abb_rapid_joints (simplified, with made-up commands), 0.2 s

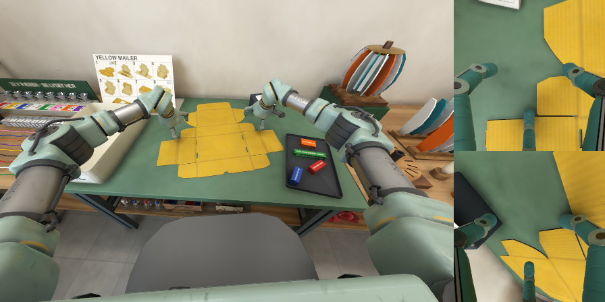R joints 82 25 -82 60 -136 75 72, 750 -196 861, 50 5 -86, -52 82 -25, 97, tips 0 -58 147, 47 26 147, -50 29 147. L joints 81 30 -82 75 -148 85 -30, 710 210 861, 50 5 -87, 52 -82 25, 98, tips 0 58 147, 50 -28 147, -47 -28 147. Torso joints 296. Base. Camera 106 -4 1329, 67 -4 -74, -6 -100 0
T_ROB_R: MoveAbsJ [81.6,24.7,-82.2,60.3,-136.0,75.1,72.0], v10, fine, tool0;
T_ROB_R: g_MoveTo 97.4;
T_ROB_R: Set_thumb [0.0,-58.5,146.9];
T_ROB_R: Set_index [47.3,26.0,146.8];
T_ROB_R: Set_middle [-50.1,28.6,146.9];
T_ROB_L: MoveAbsJ [80.7,29.8,-82.5,75.1,-147.6,85.4,-30.5], v10, fine, tool0;
T_ROB_L: g_MoveTo 97.5;
T_ROB_L: Set_thumb [0.0,58.2,146.6];
T_ROB_L: Set_index [49.7,-28.5,147.0];
T_ROB_L: Set_middle [-47.3,-27.7,146.9];
Set_torso [295.7];
Set_base [0.0,0.0,0.0];

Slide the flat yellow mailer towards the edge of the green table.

T_ROB_R: MoveAbsJ [81.3,25.0,-82.3,61.1,-136.2,75.2,72.6], v30, fine, tool0;
T_ROB_R: g_MoveTo 101.3;
T_ROB_R: Set_thumb [0.0,-58.2,147.0];
T_ROB_R: Set_index [51.6,30.4,146.8];
T_ROB_R: Set_middle [-50.5,28.7,146.9];
T_ROB_L: MoveAbsJ [80.5,29.8,-82.6,75.6,-147.8,85.5,-30.0], v30, fine, tool0;
T_ROB_L: g_MoveTo 101.0;
T_ROB_L: Set_thumb [0.0,58.4,147.2];
T_ROB_L: Set_index [49.9,-28.8,147.0];
T_ROB_L: Set_middle [-51.9,-29.5,146.4];
Set_base [-0.1,0.0,0.0];
